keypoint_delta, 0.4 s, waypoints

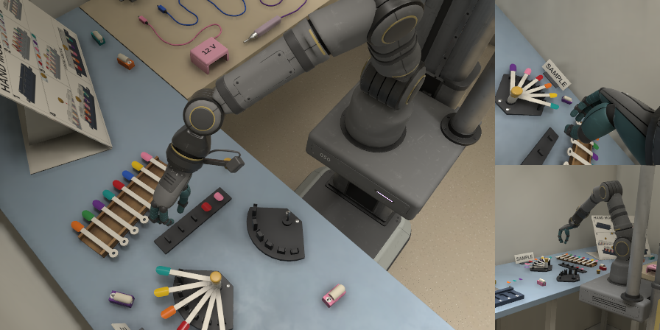R -125 765 379, -2 100 -2, -67 -2 -74, 16, tips 13 25 104, 17 53 105, 3 55 105. Base. Camera 1717, 1 84 54, 100 -1 0

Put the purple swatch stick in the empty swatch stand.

R385572528500501498493498492t500498500i500501500m500500500 B500500500
